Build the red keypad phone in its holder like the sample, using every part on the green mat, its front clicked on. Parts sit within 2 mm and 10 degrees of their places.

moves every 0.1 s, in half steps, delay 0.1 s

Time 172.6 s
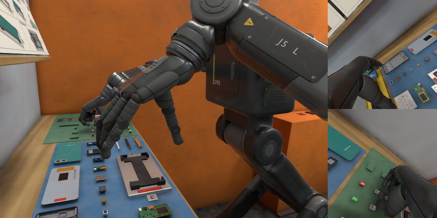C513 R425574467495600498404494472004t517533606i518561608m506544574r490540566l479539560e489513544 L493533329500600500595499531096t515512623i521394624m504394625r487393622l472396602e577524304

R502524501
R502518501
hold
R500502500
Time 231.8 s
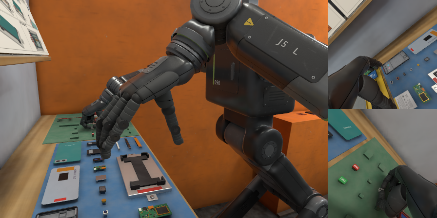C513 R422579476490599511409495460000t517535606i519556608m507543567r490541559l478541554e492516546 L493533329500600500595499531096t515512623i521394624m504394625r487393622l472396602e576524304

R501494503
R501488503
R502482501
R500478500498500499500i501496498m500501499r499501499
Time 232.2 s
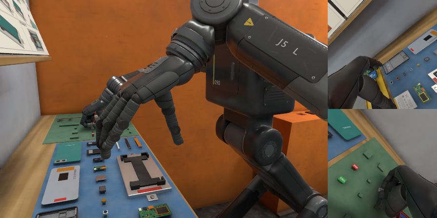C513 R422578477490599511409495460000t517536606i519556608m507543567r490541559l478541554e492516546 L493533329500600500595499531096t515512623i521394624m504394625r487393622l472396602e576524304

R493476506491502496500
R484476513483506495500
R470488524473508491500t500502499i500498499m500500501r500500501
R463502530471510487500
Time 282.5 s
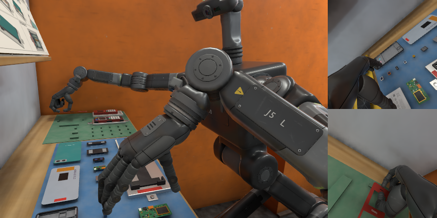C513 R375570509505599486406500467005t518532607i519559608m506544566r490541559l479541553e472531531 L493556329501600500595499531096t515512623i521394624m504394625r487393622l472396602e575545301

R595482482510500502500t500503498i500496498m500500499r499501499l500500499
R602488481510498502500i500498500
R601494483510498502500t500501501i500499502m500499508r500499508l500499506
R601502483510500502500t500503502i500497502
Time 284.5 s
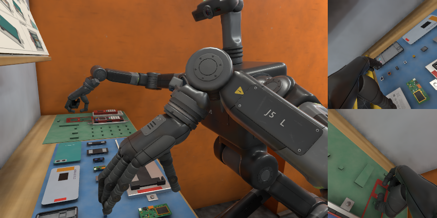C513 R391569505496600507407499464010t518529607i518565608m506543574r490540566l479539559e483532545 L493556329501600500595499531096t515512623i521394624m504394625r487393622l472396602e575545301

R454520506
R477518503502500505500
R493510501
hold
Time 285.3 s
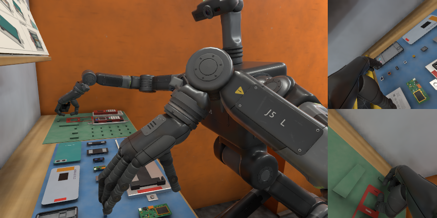C513 R382574507493599511407498463010t518529606i518565608m506543574r490540566l479539559e479534540 L493556329501600500595499531096t515512623i521394624m504394625r487393622l472396602e575545301

R502524501504500500500
R504530500
R503522499
R502512501
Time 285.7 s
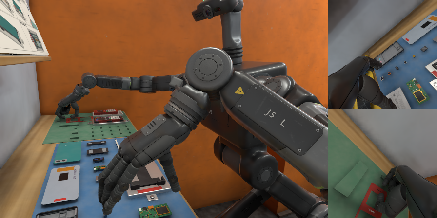C513 R382579507493599513407499463010t518529606i518565608m506543574r490540566l479539559e480536540 L493556329501600500595499531096t515512623i521394624m504394625r487393622l472396602e575545301

R502506501e500496500
hold
hold
hold
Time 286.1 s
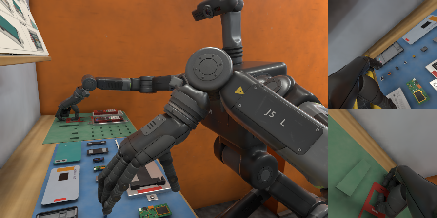C513 R382580507493599513407498463010t518529606i518565608m506543574r490540566l479539559e480535540 L493556329501600500595499531096t515512623i521394624m504394625r487393622l472396602e576545301

Rt500504500i501496500
Rt500505500i501495500
Ri500495500
Ri500495500
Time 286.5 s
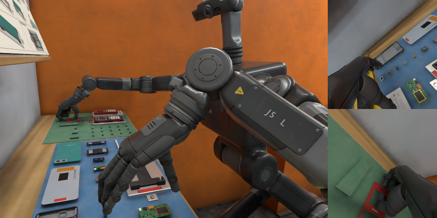C513 R382580507493599513407498463005t518532607i518561608m506543574r490540566l479539559e480535540 L493556329501600500595499531096t515512623i521394624m504394625r487393622l472396602e576545301

Rt500499499i500498498
Rt500501498i501496497m500500497r500501498l500500498
Rr500500497
Rt500504499m500500497r500500497l501500497
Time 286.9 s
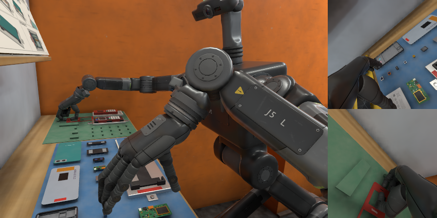C513 R382580507493599513407499463005t518531606i518560608m506543571r490540564l478540557e480535540 L493556329501600500595499531096t515512623i521394624m504394625r487393622l472396602e576545301

Rt500503499i501496499m500500497r500500497
Rm500500497r500500497l501501498
Rm500500497r500500497l500500498
hold
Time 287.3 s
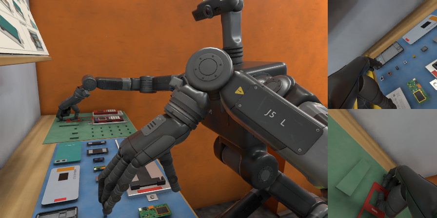C513 R382580507493599513407498463005t518532606i519560609m506543568r490540560l479540555e480535540 L493556329501600500595499531096t515512623i521394624m504394625r487393622l472396602e576545301

R503492499i500496498m500501498r500501498l500501498
R503488499
R500482500
R502480501
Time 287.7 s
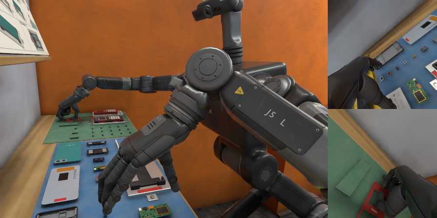C513 R382579507493599513407498463005t518532607i518560608m506544566r490541559l479541553e480535540 L493556329501600500595499531096t515512623i521394624m504394625r487393622l472396602e576545301

R502476501
R502476501
R500478500
R503480499
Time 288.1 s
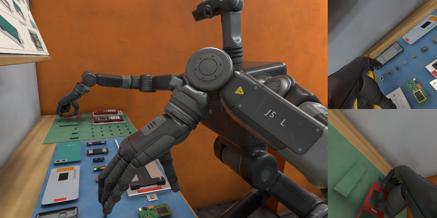C513 R382574507493599513407498463005t518532607i518560608m506544566r490541559l479541553e479534540 L493556329501600500595499531096t515512623i521394624m504394625r487393622l472396602e576545301

R503480499
R503482499
R502488501
hold
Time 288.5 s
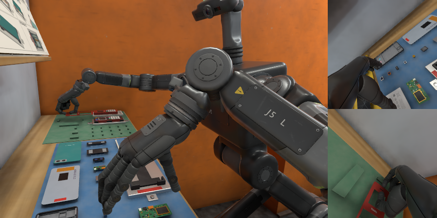C513 R382571507493599513407498463005t518532607i518560608m506544566r490541559l479541553e479533540 L493556329501600500595499531096t515512623i521394624m504394625r487393622l472396602e576545301

hold
R505498498
R512496498
R522496499
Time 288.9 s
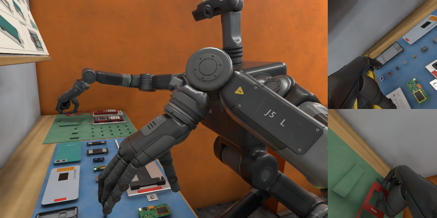C513 R383571506493599513407498463005t518532607i518560608m506544566r490541559l479541553e480533541 L493556329501600500595499531096t515512623i521394624m504394625r487393622l472396602e576545301

R529496497497500501500
R539496495496500500500
R546496494496500498500
R553496492496500498500
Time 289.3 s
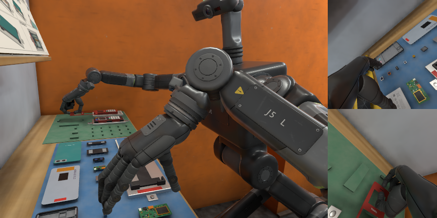C513 R390571506493599511407498463005t518532607i518560608m506544566r490541559l479541553e485532546 L493556329501600500595499531096t515512623i521394624m504394625r487393622l472396602e576545301

R558498492496498498500
R561498494494498498500
R562498492494500498500
R563500490494500498500
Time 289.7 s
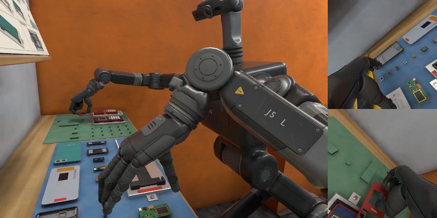C513 R403571504494600508407497462005t518532607i518560608m506544566r490541559l479541553e493531553 L493556329501600500595499531096t515512623i521394624m504394625r487393622l472396602e575545301

R560502491
R555502493496498500500
R551500494494498499500
R544500495
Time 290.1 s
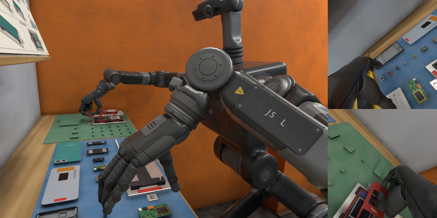C513 R414572502494600504408496462005t518532607i518560608m506544566r490541559l479541553e501528558 L493556329501600500595499531096t515512623i521394624m504394625r487393622l472396602e575545301

R535500495
R523500497498500499500
R516500498
hold
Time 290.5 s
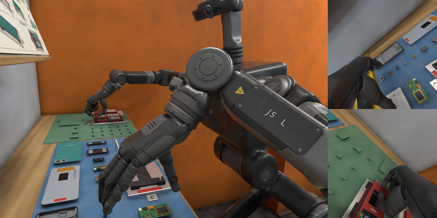C513 R419572502494600503408496462005t518532607i518560608m506544566r490541559l479541553e504527560 L493556329501600500595499531096t515512623i521394624m504394625r487393622l472396602e575545301

hold
hold
R502502501
R502504501
R502508501
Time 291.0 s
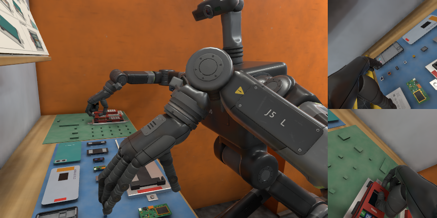C513 R420573502494600503408496462005t518532607i518560608m506544566r490541559l479541553e505526560 L493556329501600500595499531096t515512623i521394624m504394625r487393622l472396602e575545301

R500508500t498502498i501495497r500501499
R501506498
R503504499
R503502499
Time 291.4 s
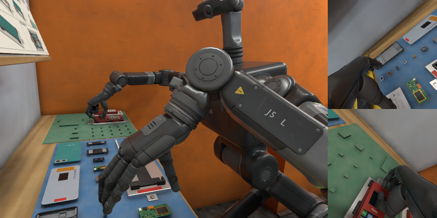C513 R420575501495600503408496462005t517532606i518560608m506544566r490542558l479541553e505527560 L493556329501600500595499531096t515512623i521394624m504394625r487393622l472396602e575545301

R502502501t500502499i501496498
Rt500501500i500499500
Rt500499500i500501500
Rt500498500
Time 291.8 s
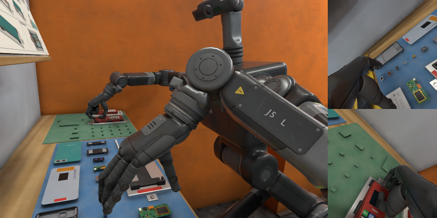C513 R420575502495600503408496462005t517532606i518561609m506544566r490542558l479541553e505527560 L493556329501600500595499531096t515512623i521394624m504394625r487393622l472396602e575545301

Rt500497501i500503500
Rt500497501
Rt500494501i499507500m500500503r500500502l500500502
Rt500493501i499506499m500499505r500499504l500499502
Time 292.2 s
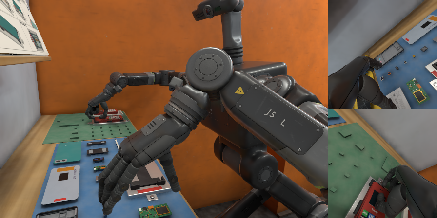C513 R420575502495600503408496462010t517529607i518564609m506544566r490542558l479541553e505527560 L493556329501600500595499531096t515512623i521394624m504394625r487393622l472396602e575545301

Rt499494501m500500506l501498503
Rt500496499m500500505r500500504l500498503
Rt500498499l500499503
Rt500499499r500500502
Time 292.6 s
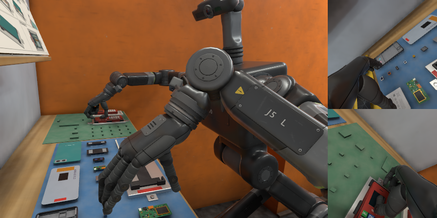C513 R420575502495600503408496462019t517522607i517569608m506544573r490541563l479539557e505527560 L493556329501600500595499531096t515512623i521394624m504394625r487393622l472396602e575545301

Rt500501500m500500501r500500502l501500502
Rt500502500
Rt500502500r500499501
Rr500499501l500500501
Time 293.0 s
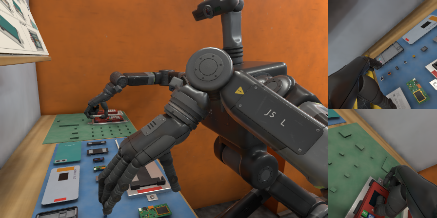C513 R420575502495600503408496462018t517523607i517569608m506544574r490541565l479539559e505527560 L493556329501600500595499531096t515512623i521394624m504394625r487393622l472396602e575545301

hold
R500496500
R500492500
R501488498
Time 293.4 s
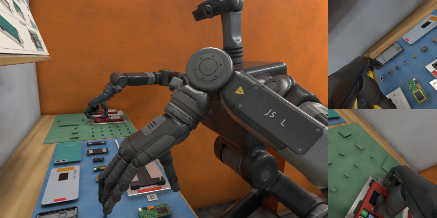C513 R420575502495600503408496462017t517524606i517569608m506544574r490540566l479539560e505527560 L493556329501600500595499531096t515512623i521394624m504394625r487393622l472396602e575545301

R503484499t500501500
R504478502499500502500
R506468507497502503500
R511460516496504505500
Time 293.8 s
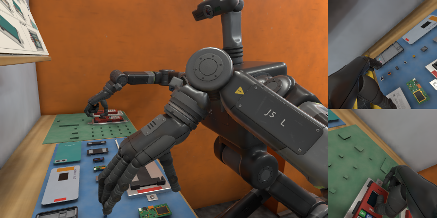C513 R420572502494600502408495462017t517525606i517569608m506544574r490540566l479539560e506526561 L493556329501600500595499531096t515512623i521394624m504394625r487393622l472396602e575545301

R526458535492504508500
R537468551490504509500
R535486550492504508500e568474523
R526502535494504504500e547482512
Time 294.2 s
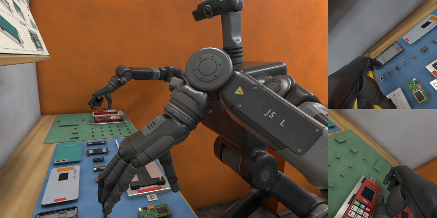C513 R425565509489599497407488465016t517525606i517569608m506544574r490540566l479539560e518520565 L493556329501600500595499531096t515512623i521394624m504394625r487393622l472396602e575545301

R511504516497502503500e525494507
hold
R500498500
hold
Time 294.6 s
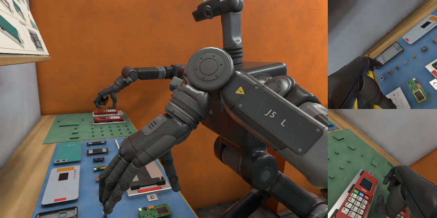C513 R427566513487599496407486467016t517525606i517569608m506544574r490540566l479539560e521519566 L493556329501600500595499531096t515512623i521394624m504394625r487393622l472396602e575545301

hold
Rt507503502i499505503m500500503
Rt530518502i499523509m499503521r500497508l500500502
Rt545537493i501550504m497538548r497515541l499502520
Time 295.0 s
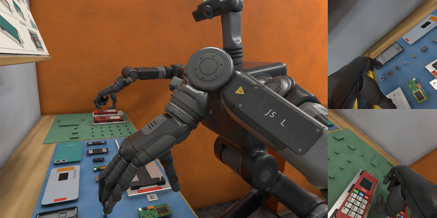C513 R427566513487599496407486467016t529530609i516578613m506543582r491539568l479539560e521519566 L493556329501600500595499531096t515512623i521394624m504394625r487393622l472396602e575545301

Rt540552479i507560490m498591535r493563552l490529542
Rt515556469i509542484m499598505r493596524l482572530
Rt492544471i509522485m501563482r496581492l482575505
Rt490524482i505509492m501517490l488548485
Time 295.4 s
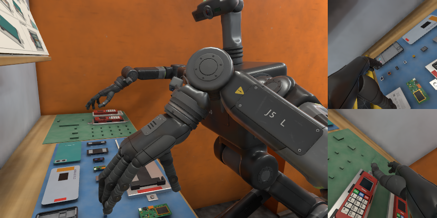C513 R427566513487599496407486467032t566594579i525639601m504644611r483628611l462604600e521519566 L493556329501600500595499531096t515512623i521394624m504394625r487393622l472396602e575545301

Rt494507496i500498503m500501498l497511492
Rt497491507i492471522m499472514r500488508l499500500
Rt491475514i490439529m500422507r503444516l504472513
Rt480462511i493426519m502408475r506410488l514435502
